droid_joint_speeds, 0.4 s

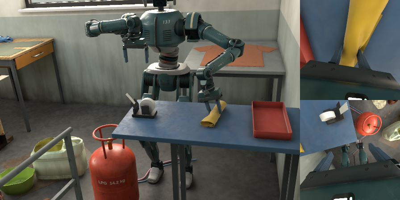R joints 100 20 -83 99 -79 99 -100, 414 -32 268, 0 0 -100, 0 -100 0, 110. L joints 63 57 -78 87 61 -85 24, 488 409 31, 3 28 -96, -12 -95 -28, 44. Torso joints 437. Base. Camera 1977 624 769, -86 -33 -40, -33 94 -7

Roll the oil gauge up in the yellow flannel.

[0.00, 0.00, 0.00, 0.00, 0.00, 0.00, 0.00, 0.00, 0.01, -0.29, -0.29, 0.06, -0.72, -0.46, 0.44, 0.69, 0.000, 0.000, 0.000, 0.000]
